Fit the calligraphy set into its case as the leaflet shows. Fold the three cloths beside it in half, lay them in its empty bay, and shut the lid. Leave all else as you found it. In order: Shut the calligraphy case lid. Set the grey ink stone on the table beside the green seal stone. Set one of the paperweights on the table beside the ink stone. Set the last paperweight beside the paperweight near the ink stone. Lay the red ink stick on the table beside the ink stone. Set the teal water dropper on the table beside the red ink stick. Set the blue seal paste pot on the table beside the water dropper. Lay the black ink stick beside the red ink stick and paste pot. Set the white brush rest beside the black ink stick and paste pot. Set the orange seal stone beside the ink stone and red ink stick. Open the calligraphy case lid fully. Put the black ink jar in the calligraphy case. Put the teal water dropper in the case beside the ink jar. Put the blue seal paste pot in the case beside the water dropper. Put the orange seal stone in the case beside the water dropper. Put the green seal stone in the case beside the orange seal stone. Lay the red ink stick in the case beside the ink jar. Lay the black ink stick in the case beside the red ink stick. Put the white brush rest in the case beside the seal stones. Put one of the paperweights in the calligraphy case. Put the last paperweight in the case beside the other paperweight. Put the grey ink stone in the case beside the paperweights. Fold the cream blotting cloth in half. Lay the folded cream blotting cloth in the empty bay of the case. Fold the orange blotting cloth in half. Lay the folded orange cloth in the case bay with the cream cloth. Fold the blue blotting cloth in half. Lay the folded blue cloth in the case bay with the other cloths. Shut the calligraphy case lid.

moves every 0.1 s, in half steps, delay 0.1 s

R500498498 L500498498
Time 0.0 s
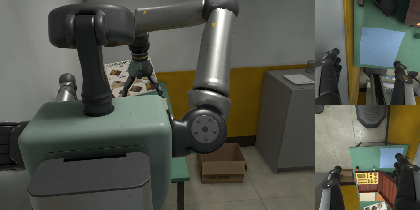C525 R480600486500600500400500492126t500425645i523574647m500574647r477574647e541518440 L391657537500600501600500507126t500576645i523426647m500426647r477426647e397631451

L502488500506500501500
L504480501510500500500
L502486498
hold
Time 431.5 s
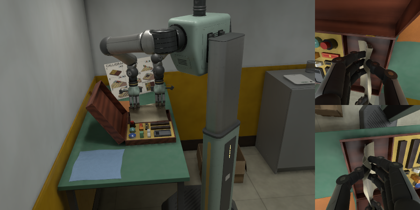C525 R498684649501599488504488401000t500494644i523510643m500511649r477498645e541574705 L456684647500599489495511599000t500505644i523489643m500490648r477496643e433571598

R502460539508500499500 L500458538508500499500e503474509
R501464541508500499500 L500462540508500501500
R501468545508500501500 L499468544508500501500
R501474547508500501500 L498472548508498501500
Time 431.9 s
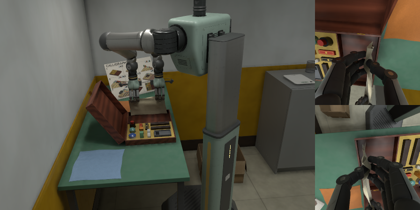C525 R498677657501600494505494400000t500494644i523510643m500511649r477498645e542568706 L455676655500600494496506600000t500505644i523489643m500490648r477496643e434567599

R502486549 L498482548506498501500
R502494553504500499500 L498492550504500501500
R501504547504500499500 L499504546504500501500
R502514535504500501500 L498514536504500501500r500503499
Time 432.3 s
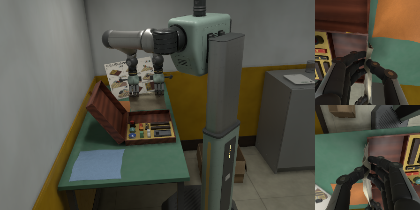C525 R497673670500600498505498400000t500494644i523510643m500511649r477498645e547564709 L455673667500600498495502600000t500505644i523489643m500489648r477496643e438566606

R501526520e502512500 L499524520
R503532509e493518495 L499530506
R502530500e493518495 L500528500
R503520496 L499520496
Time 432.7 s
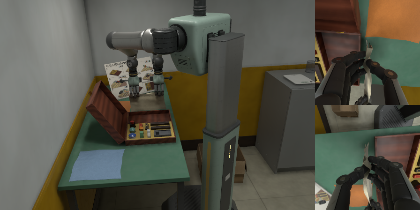C525 R497678674500600500505500400000t500494644i523510643m500511649r477498645e547566710 L454677672500600500495500600000t500505644i523489643m500489648r477496643e441569608

R503512496 L499510496
R502504498
hold
hold
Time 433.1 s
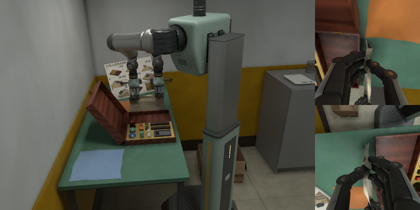C525 R497681674500600500505500400000t500494644i523510643m500511649r477498645e547568709 L454680671500600500495500600000t500505644i523489643m500489648r477496643e441571609

hold
hold
hold
R503506492 L501504492
R504512487 L500510486
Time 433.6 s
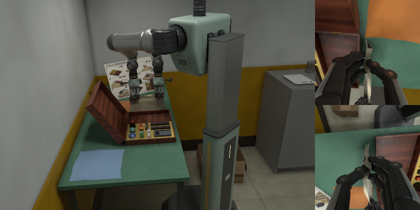C525 R497681674500600500505500400000t500494644i523510643m500511649r477498645e547568709 L454680671500600500495500600000t500505644i523489643m500489648r477496643e441571609

R503518480 L500516478
R502520476 L500520474
R503524470 L501522470
R503522468 L501520468
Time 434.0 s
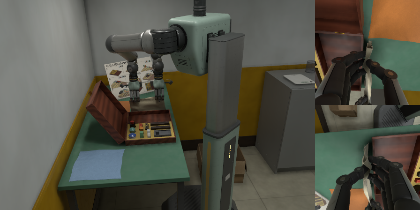C525 R497685669500600500505500400000t500494644i523510643m500511649r477498645e544572707 L455685667500600500495500600000t500505644i523489643m500489648r477496643e439574606

R503520466 L502520466
R505520466502500500500 L502518466502500500500
R503518466504500501500 L502516466
R503516466504500499500 L502516464504500499500
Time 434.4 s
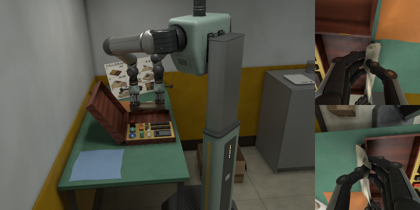C525 R498689663500600501505501400000t500494644i523510643m500511649r477498645e542575705 L455689661500600501495499600000t500505644i523489643m500489648r477496643e437575602

R504516464506500499500 L502516464506500499500
R504516464506500501500 L502514464506500501500
R504516462506500501500 L502514462506498501500
R506514464506500501500 L504514464506498499500
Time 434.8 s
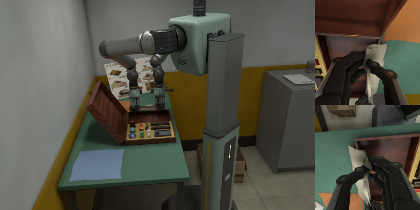C525 R498693656500600505505505400000t500494644i523510643m500511649r477498645e536579700 L455692654500600505495495600000t500504644i523489643m500489648r477496643e432577595

R504514464508500501500 L504512464508500499500
R504514464508502499500 L502512462508500501500
R505512468508502499500e471514467 L501510468508500501500
R504508474506500501500e478508474 L502508476
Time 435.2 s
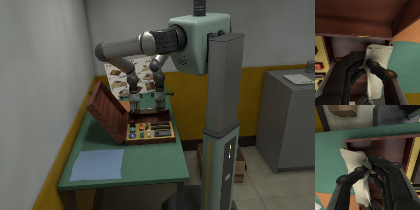C525 R498696648500599511504511401000t500494644i523510643m500511649r477498645e529583692 L455695646499599511495489599000t500504644i523489643m500489648r477496643e428579585

R505504485e488504486 L502504486502500500500
hold
L502498498
L502498498
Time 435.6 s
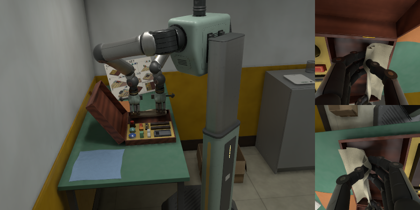C525 R498696647500599512505512401000t500494644i523510643m500511649r477498645e527583690 L456696644499599512495488599000t500504644i523489643m500489648r477496643e427579584

R502500498
hold
hold
R505504493 L503502492
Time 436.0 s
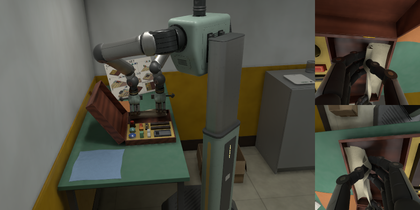C525 R498696647500599512505512401000t500494644i523510643m500511649r477498645e527583690 L456696644499599512495488599000t500504644i523489643m500489648r477496643e427579584

R505508485502500500500 L502506486502500500500
R504510478 L502510478
R504514474502500500500 L502514474502500500500
R504516472 L503514472
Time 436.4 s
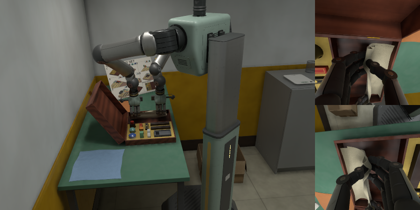C525 R499699643500599513505513401000t500494644i523510643m500511649r477498645e525586687 L456698640499599513495487599000t500504644i523489643m500489648r477496643e426581580

R504514472502500500500 L503514472
R504512474 L502512476502500500500
R506512477 L504512476
R505510481 L503508482
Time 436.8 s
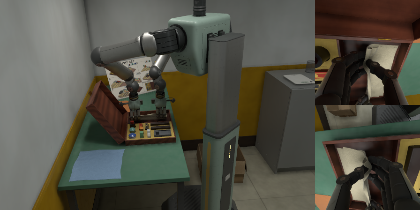C525 R499701638500599514505514401000t500494644i523510643m500511649r477498645e523589683 L456701635499599514495486599000t500504644i523489643m500489648r477496643e425582577

R504506487 L502504488
hold
L502500498
hold
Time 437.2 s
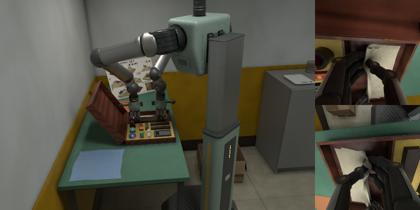C525 R499702636500599514505514401000t500494644i523510643m500511649r477498645e523590681 L456702633499599514495486599000t500504644i523489643m500489648r477496643e425583575

hold
Rt500518490 Lt500481489r500502499
Rt500510494i500503501m500488494r500500499 Lt500489493i500498501m500511495r500498500
Rt500495499i500508503m500501497r500514501 Lt500506498i500493502m500499497r500489502
Rt500484501i500511503m500511498r500519501 Lt500518500i500489503m500490498r500483503
Rt500481502i500509502m500512498r500517501 Lt500520501m500489498r500484502
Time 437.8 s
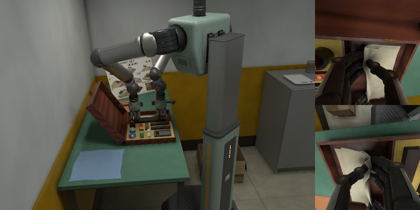C525 R499702636500599514505514401001t500492643i523515645m500511647r477505645e523590681 L456702633499599514495486599000t500506643i523485645m500488647r477490645e425583575

Rr500515501 Lm500490500r500490501
Rt500493501m500505500r500508501 Lt500508501
Rt500498500 Lr500499500
hold
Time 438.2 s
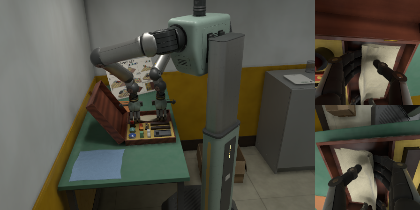C525 R499703636500599514505514401028t500476645i523521646m500522647r477521647e523590681 L456702633499599514495486599028t500524645i523478646m500478646r477478646e425583575

Lm500500501
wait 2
R503496494498500500500 L503494494498500500500
R504490490496500501500 L504488490496500499500
R504486488494500501500 L502484488494500501500
R504484488494500499500 L502482488494500501500
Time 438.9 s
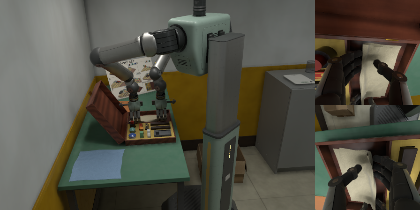C525 R499701634499599512505512401028t500477645i523521646m500522647r477522647e523590682 L456701632500599513495487599028t500524645i523478646m500478647r477478646e424582575

R502480488494500499500 L504480488492500499500
R502476486492500501500 L504476487492500499500
R504472488492500501500 L504472490492500501500e500478514
R505466495492500499500 L505466495492500501500e501474518
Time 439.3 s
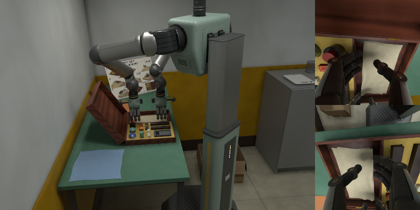C525 R499697632500600507505507400028t500477645i523521646m500522647r477522647e524588684 L456696629500600507495493600028t500524645i523478646m500478647r477478646e424579575

R506458501492500499500 L506458499492500501500
R507454505494500501500 L505454505492500501500
R508454511496500501500 L506454511494500499500
R509456518496500499500 L507454519496500499500
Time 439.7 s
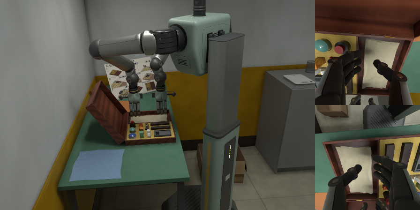C525 R500687632499600501505501400028t500477645i523521646m500522647r477522647e527582690 L457686630500600501495499600028t500524645i523478646m500478647r477478646e424572579

R508460528e519466531 L510458528
R508464536e521464532 L510464536
R510468540e525468532 L508468540
R508470538 L508468540
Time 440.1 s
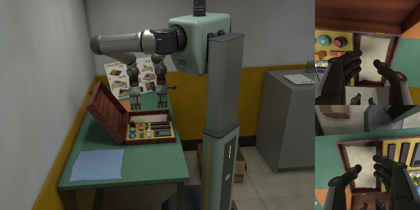C525 R501679640500600500505500400028t500477645i523521646m500522647r477522647e531575697 L458678637500600500495500600028t500524645i523478646m500478647r477478646e425567584

R507474530 L507474530
R505482519 L507482519
R505492509 L503490509
hold
